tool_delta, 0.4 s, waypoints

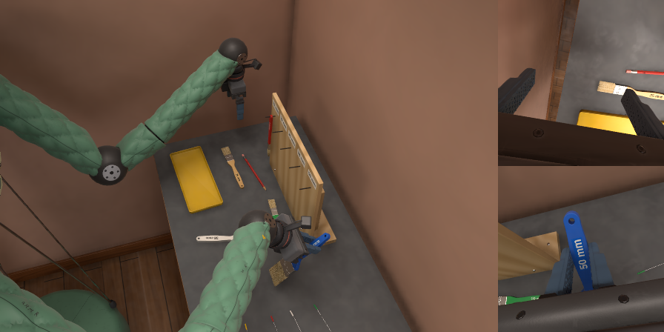R 159 1033 615, 70 69 21, 28 0 -96, 20. L -53 1039 1160, 0 100 0, 30 0 -95, 110. Camera 1180, 0 76 65, 100 1 0

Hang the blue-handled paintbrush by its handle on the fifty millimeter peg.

R507456442500552499480 L500500500500500500500
